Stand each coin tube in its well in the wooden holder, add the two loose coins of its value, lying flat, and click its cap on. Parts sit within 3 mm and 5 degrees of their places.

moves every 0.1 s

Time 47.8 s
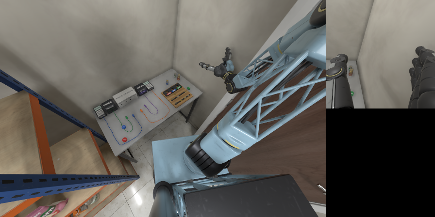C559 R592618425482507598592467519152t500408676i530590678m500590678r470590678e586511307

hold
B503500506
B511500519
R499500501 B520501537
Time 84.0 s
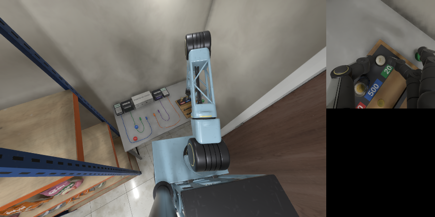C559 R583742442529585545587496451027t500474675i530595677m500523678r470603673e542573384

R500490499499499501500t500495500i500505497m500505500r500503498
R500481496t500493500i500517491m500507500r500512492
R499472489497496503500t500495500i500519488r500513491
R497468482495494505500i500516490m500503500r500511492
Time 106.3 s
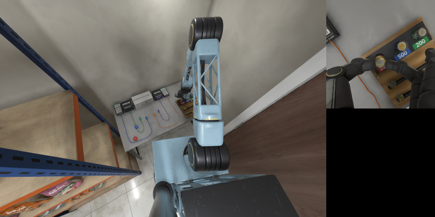C559 R552733428506594534598500482019t500477658i530608670m500519660r470606670e543556375

R500500500t500502499
Rt500501500m500498500
R500499500t500499500m500501500
R500498500
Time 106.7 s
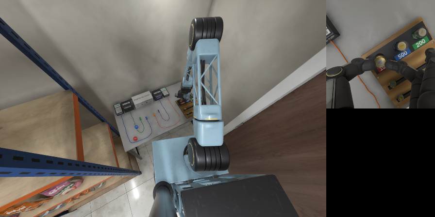C559 R552733428506594534598500482019t500477658i530608670m500519660r470606670e543556375

Rt500498500
Rt500497500i500506496m500504500r500507496
Rt500496500i500511492m500506500r500512492
Ri500513491r500514490
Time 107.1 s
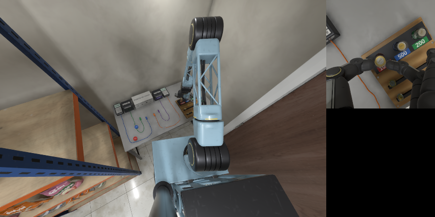C559 R552732428506594534598500482023t500475658i530611668m500521660r470609669e543556375

Ri500510492r500511491
Rt500501500i500507494m500500499r500508494
R500498500t500501500m500499500r500505496
R502495500i500504496
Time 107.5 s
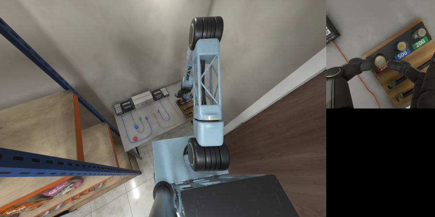C559 R552732428506594534598500482029t500473658i530621660m500525660r470623658e543556374

R508489499
R518489497498500500500
R532496494495500501500i500505496
R544506492492500502500
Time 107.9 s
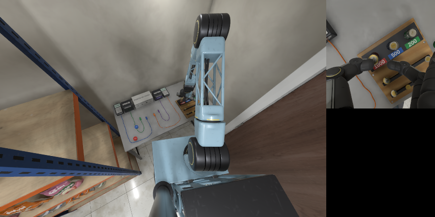C559 R559729427506595531598500482027t500474658i530622660m500524660r470624657e550553373

R552514492489500502500i500504497
R554517492487500502500i500501499
R552519492487500502500e551520503
R552519493487500503500e550522502
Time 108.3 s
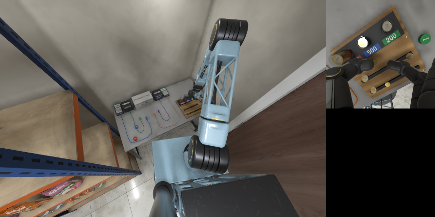C559 R580735423503599516598500482028t500474658i530624657m500524660r470624657e570558373

R551520492488500502500e545525503
R544520494490500502500e536525503
R534521495493500501500
R523520496
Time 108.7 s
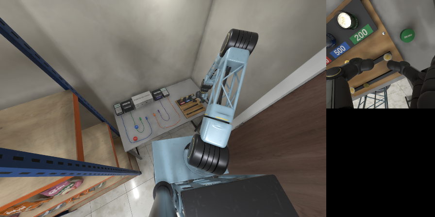C559 R596742420500600502598500482028t500474658i530623658m500524660r470624657e585569375

R513517497499500500500
R505512499
R501506500
hold
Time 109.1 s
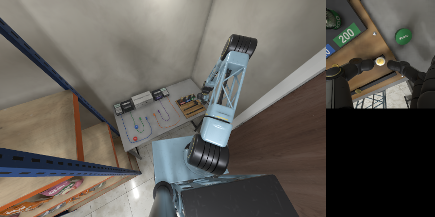C559 R601749419500600500598500483028t500474658i530623658m500524660r470624657e588573376

hold
R500502500t500501500m500499500
R500504500t500504500m500495500
Rt500505500
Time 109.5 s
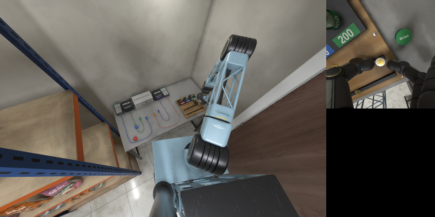C559 R601750419500600500598500482026t500474658i530623658m500523660r470624657e588574376

R500501499m500495500
Rt500503500m500495500
Rt500503500m500495500
Rt500503500m500495500
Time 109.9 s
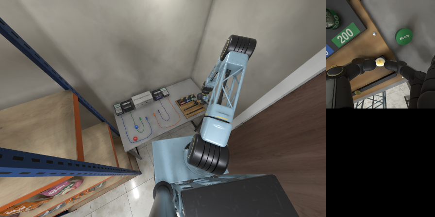C559 R601750419500600500598500482016t500478658i530623658m500518660r470624657e588574376

Rt500499500i500501499m500498499
R500499500t500501498i500499501m500496497r500496503
R500496500i500496504r500493506
R496490502t500503498i500494505m500495498r500493506
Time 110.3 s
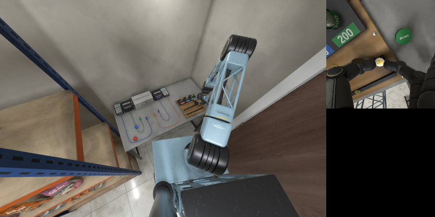C559 R601749419500600500598500482016t500478658i530622660m500516660r470622659e588574376

R491483505i500494505m500496499r500492506
R480478510504500499500i500495504r500493505
R470476514509501498500r500494504
R462477516513501498500r500494504
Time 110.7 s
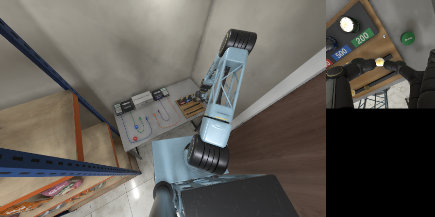C559 R594741423501600506598500482015t500478658i530615665m500516660r470613666e581566375

R458477518515501497500r500494504
R458479519515501497500
R458482519514501497500
R462489517511501498500i500499501r500498501
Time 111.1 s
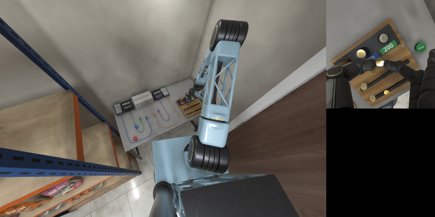C559 R578733431505596526598500480015t500478658i530615666m500516660r470607670e566558374

R469496514508500498500
R480505510505500499500
R489511505
R497512502
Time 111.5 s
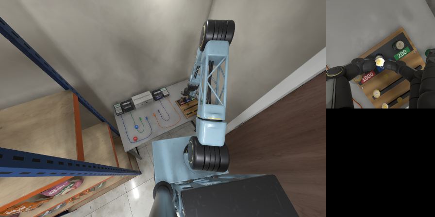C559 R568734435507594533598500480015t500478658i530613667m500516660r470606671e556559376

R499508501
R500504500
hold
hold
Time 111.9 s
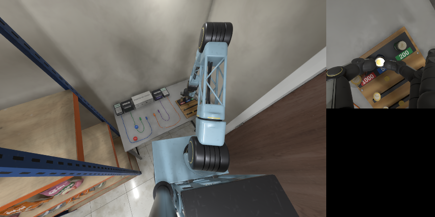C559 R568736436507594534598500480015t500478658i530613667m500516660r470606671e556561377

hold
Rt500502500m500498499
R500500500t500499500m500499500
R500499500m500501500
hold
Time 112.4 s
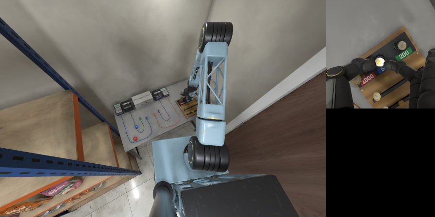C559 R568736436507594533598500480016t500478658i530613667m500516660r470606671e556561377

R500499500t500498500m500502500
Rt500496500i500506496m500506500r500509494
Rt500496500i500507495m500507500r500514490
Rt500498500i500507494r500514490
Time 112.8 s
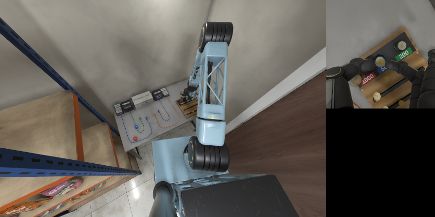C559 R568735436507594533598500480024t500474658i530617664m500521660r470612666e556561377

Ri500507494r500511492
R500499500t500501500m500500499r500507495
R500497500
R500492498i500505496r500501499
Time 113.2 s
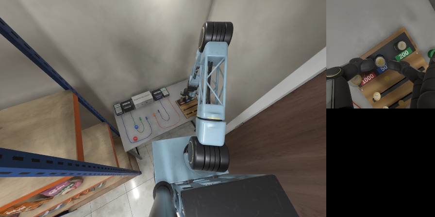C559 R568735436507594533598500480026t500474658i530621661m500524660r470624658e556560377

R499485496i500504496r500501499
R497484487497494501500i500503497r500502498
R494490473492486501500
R492502461487478501500
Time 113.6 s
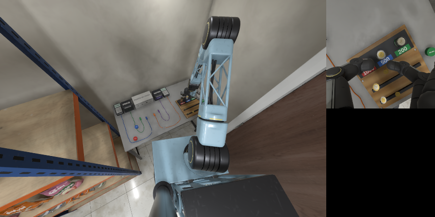C559 R567730430504595530599499488025t500475658i530624657m500523660r470622659e560555373

R490513457485473500500r500503497
R489521457484471499500
R490524460484472498500
R492523466487477497500
